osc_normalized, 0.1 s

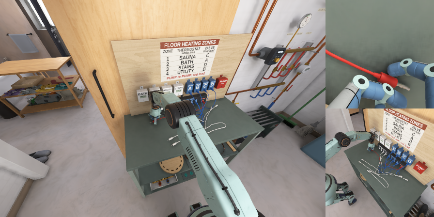R 656 68 1, -2 3 -100, -22 97 4, 32, tips 0 28 102, 19 11 132, -19 12 132. Base. Camera 53 186 685, 72 -21 -66, -28 -96 0

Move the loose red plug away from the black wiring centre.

[0.000, 0.000, 0.000, 0.000, 0.000, 0.000, 0.63, 0.000, 0.000, 0.000, -0.043, -0.023, 0.014, 0.038, -0.025, 0.012, 0.000, 0.000, 0.000]
